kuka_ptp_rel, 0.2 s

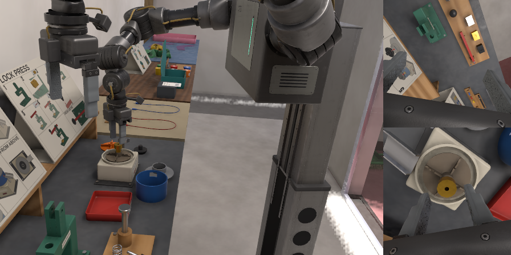R joints 79 25 -107 95 -69 -12 123, 490 -188 150, 0 0 -100, -59 81 0, 48. L joints 134 34 -137 100 -66 32 -173, 532 341 468, 0 0 -100, -64 77 0, 110. Torso joints 891. Base. Camera 410 965 685, -14 -91 -39, -99 13 7

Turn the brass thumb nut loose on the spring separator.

R: PTP_REL {A1 -0.18, A2 0.01, A3 0.05, A4 -0.17, A5 0.04, A6 -0.11, A7 0.45}
L: PTP_REL {A1 0.04, A2 0.06, A3 0.00, A4 0.08, A5 0.00, A6 -0.03, A7 0.01}
